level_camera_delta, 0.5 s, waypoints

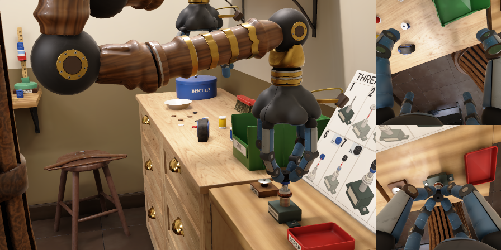R 185 342 920, 0 100 0, -73 0 -68, 21, tips 0 -20 180, 21 0 179, 0 21 180, -21 0 180. L 30 186 1362, 0 100 0, 60 0 -80, 195, tips 0 110 179, 110 0 179, 0 -110 179, -110 0 179. Camera 444, -1 25 97, 100 4 0

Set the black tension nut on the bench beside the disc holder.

R500500500500391500483t500514493i483500491m500481490r519501490 L500500500500500500500
